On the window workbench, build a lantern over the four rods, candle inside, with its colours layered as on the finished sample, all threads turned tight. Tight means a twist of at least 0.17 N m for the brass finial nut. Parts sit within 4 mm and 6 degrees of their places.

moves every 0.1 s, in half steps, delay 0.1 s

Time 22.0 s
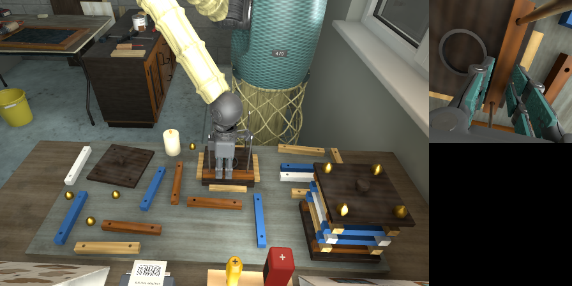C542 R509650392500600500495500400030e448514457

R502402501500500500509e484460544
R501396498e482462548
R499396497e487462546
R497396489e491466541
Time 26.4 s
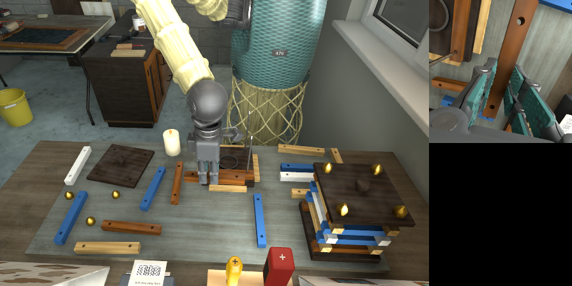C542 R497628369500600499493500400021e446514459

R514408549e488450554
R517420567e483452560
R519442583
R520458595
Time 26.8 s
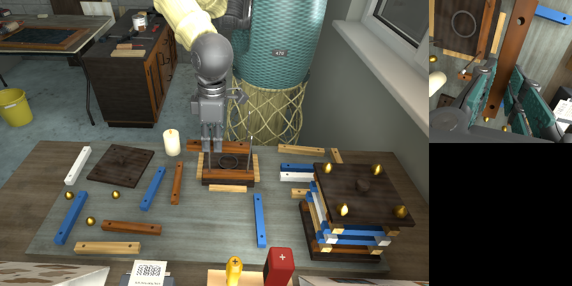C542 R500609380500600499494499400021e442503471

R523474602503498499500
R526484606e477474559
R526490606e478480557
R524494605e481480557
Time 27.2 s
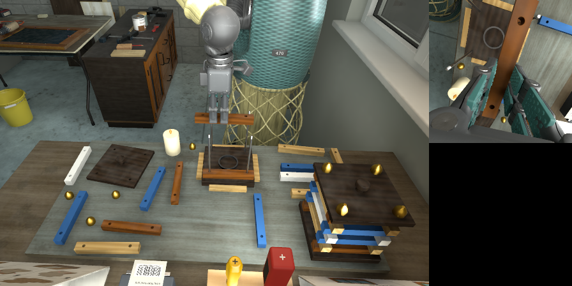C542 R505604402500600499495499400021e438495485

R524500600e484482551
R523506592e488486542
R516520564e493496522
R510530537
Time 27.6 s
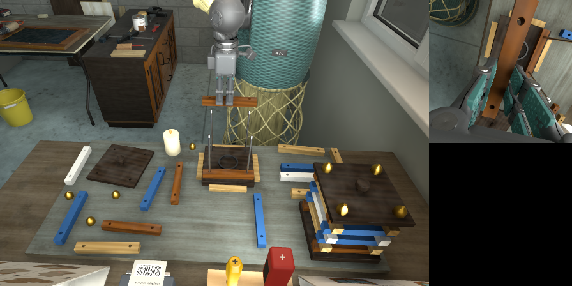C542 R509604423500600499495499400021e434491497

R505522515
hold
hold
hold
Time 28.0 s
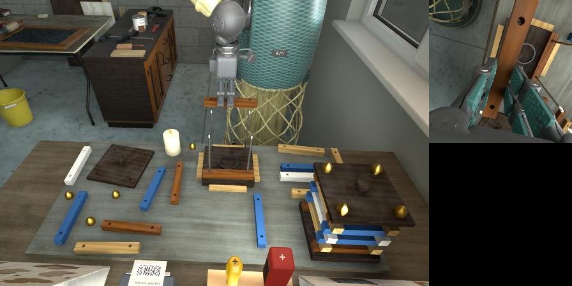C542 R510608426500600500495500400021e434491497

hold
R500502496
R501502491
R502502489500498500500
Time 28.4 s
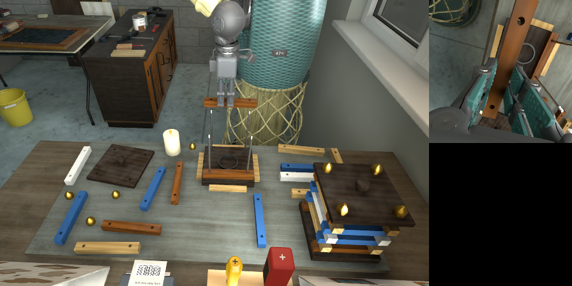C542 R510608425500600500495500400021e434491497

R502502489
R500504488
R500502488
R501502491
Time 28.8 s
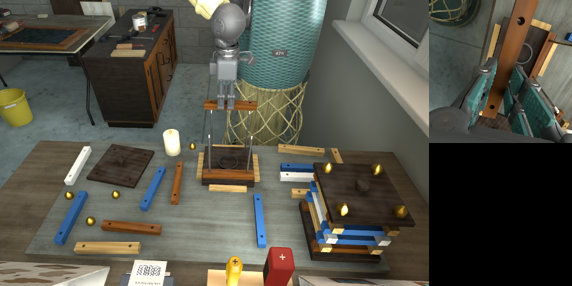C542 R510609423500600500495500400021e435491495

R501506494
R501508498
R500510500
R499510502
